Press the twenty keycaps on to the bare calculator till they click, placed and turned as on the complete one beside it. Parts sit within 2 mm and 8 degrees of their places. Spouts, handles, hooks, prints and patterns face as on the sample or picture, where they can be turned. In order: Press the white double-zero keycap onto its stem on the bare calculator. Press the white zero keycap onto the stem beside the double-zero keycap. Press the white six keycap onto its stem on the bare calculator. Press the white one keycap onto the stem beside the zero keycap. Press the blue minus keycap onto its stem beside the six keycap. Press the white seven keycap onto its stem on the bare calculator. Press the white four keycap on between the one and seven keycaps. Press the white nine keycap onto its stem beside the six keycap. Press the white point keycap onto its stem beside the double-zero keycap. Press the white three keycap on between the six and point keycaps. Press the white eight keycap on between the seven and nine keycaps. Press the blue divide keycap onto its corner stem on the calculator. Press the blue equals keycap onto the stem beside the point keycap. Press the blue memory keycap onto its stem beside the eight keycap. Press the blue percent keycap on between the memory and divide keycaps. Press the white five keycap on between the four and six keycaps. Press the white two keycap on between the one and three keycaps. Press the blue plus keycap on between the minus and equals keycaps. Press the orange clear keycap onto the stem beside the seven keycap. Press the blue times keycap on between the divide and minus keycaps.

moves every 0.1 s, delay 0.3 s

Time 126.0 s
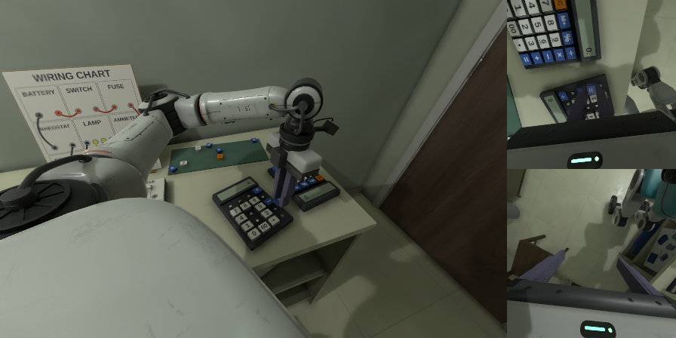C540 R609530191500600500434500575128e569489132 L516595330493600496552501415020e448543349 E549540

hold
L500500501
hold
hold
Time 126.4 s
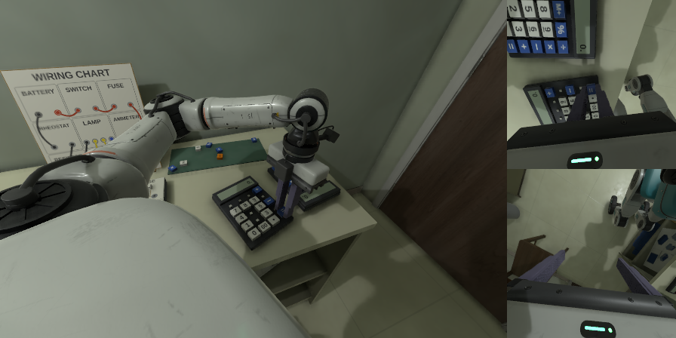C540 R609529191500600500434500575128e569488133 L517598326493600495560500420020e450544349 E549540

L500500501
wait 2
L500503501
L500506501
L500508500
L500508500
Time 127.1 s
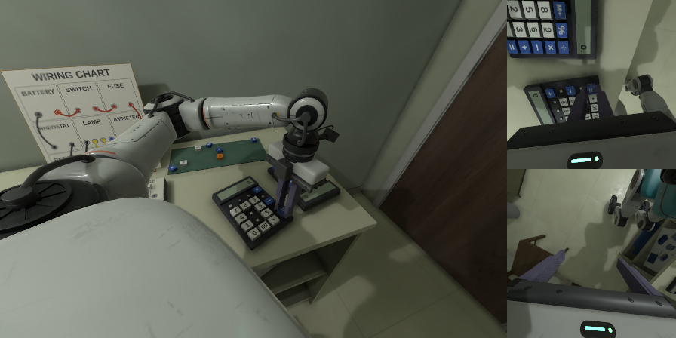C540 R609529191500600500434500575128e569488133 L517598326493600496560501420020e450544349 E549540

L500510500
L500512500500500499500
L500514500
L500514501
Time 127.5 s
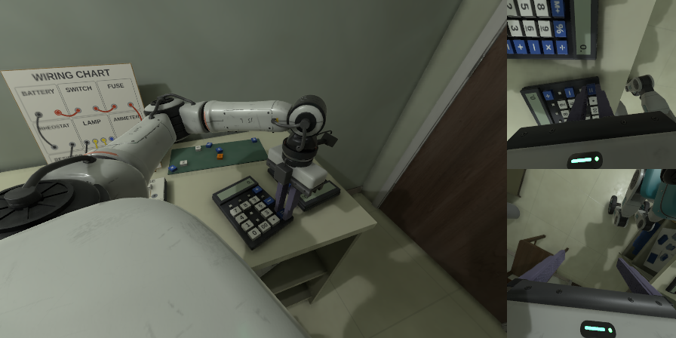C540 R609529191500600500434500575128e569489133 L517601326493600495560501420020e450545349 E549540

L500509501
L500503501
L500502501
hold
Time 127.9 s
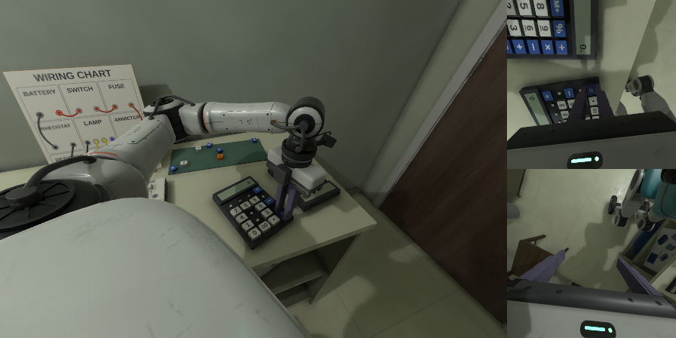C540 R609530191500600500434500575128e570489133 L517602327494600495560500420020e449546349 E549540

hold
hold
L500500500
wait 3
L500500500500500500515
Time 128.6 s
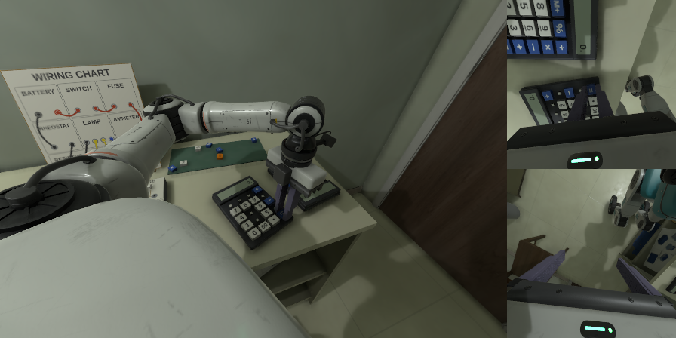C540 R609529191500600500434500575128e569488133 L517601326494600495560500420020e449545349 E549540

hold
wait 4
L500498501
L500494501
L499489504
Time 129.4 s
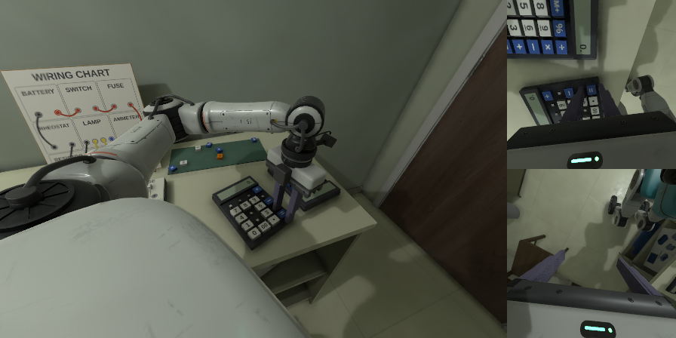C540 R609529191500600500434500575128e569488133 L517601326494600495560500420035e449545349 E549540

L498486514501502498500
L495486527502503497500
L492488540504504495500
L491491549504505494500
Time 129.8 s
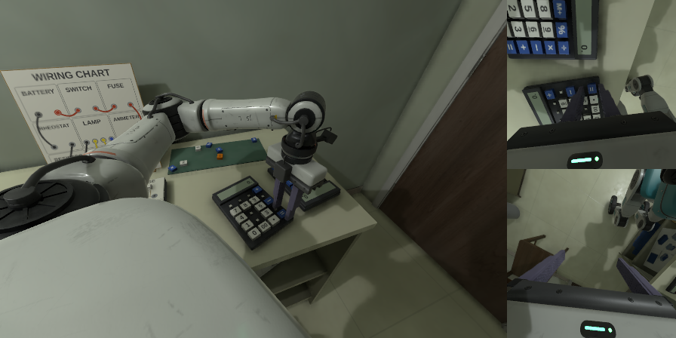C540 R609529191500600500434500575128e569488133 L517599327494600495560500420035e449544349 E549540

L490494553504505493500
L490496554505505493500
L490497554505506493500
L490498554505506493500
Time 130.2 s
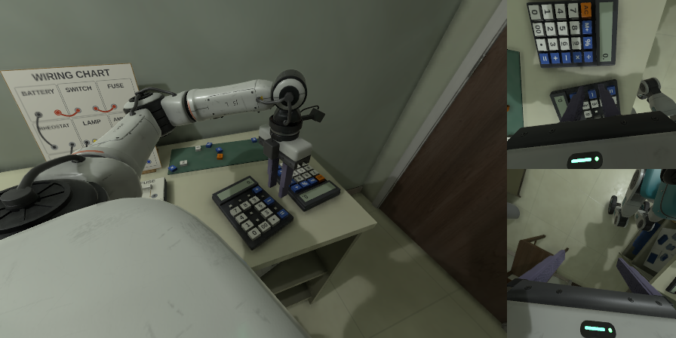C540 R609529191500600500434500575128e569489133 L513593346502600501555499416035e436542347 E549540

L489500554505505493500
L490501554504505493500
L490501554504506493500
L490502554505505492500
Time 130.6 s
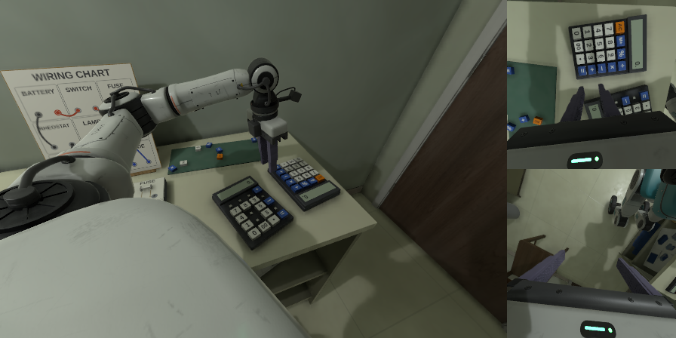C540 R609529191500600500434500575128e569489133 L509592368512599506548499412035e430541345 E549540

L491503553504505492500
L491504553504506493500
L492506553504505493500
L492508550504505492500
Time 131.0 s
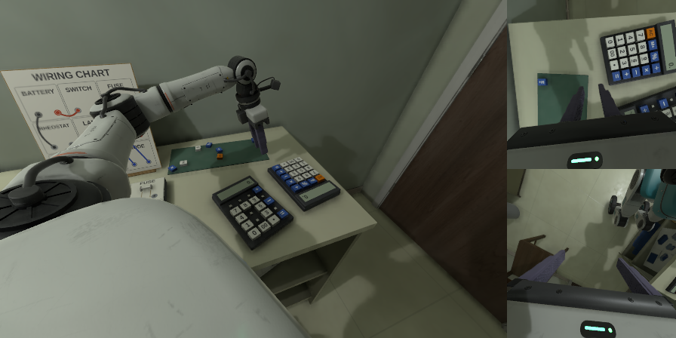C540 R609529191500600500434500575128e569489133 L504592392524597510541499409035e427542344 E549540

L493510545503505493500
L495511537502503495500
L498512524502502497500
L499510512502501498500
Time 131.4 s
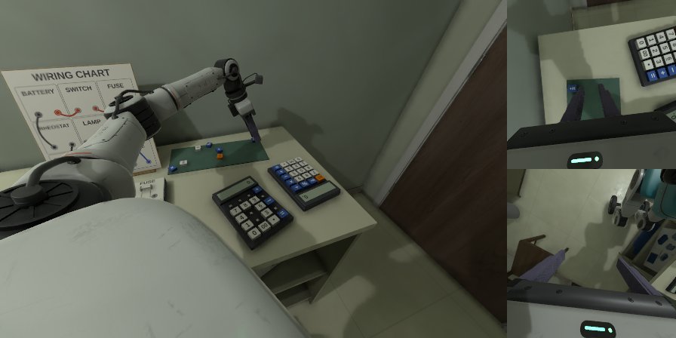C540 R609529191500600500434500575128e569489133 L499595418537592512532499405035e437544347 E549540

L500505505
hold
hold
hold
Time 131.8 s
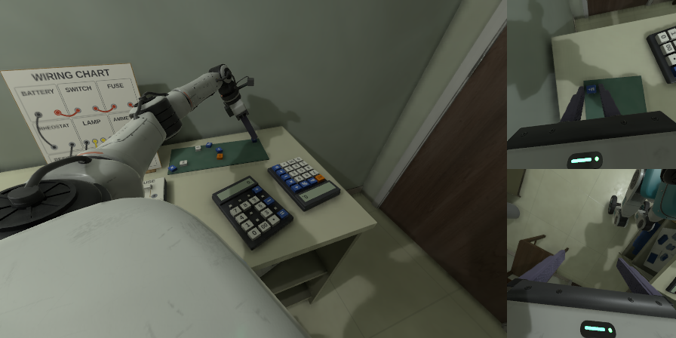C540 R609529191500600500434500575128e569488133 L497600427542590512529499404035e443544348 E549540

hold
hold
L501500500
hold
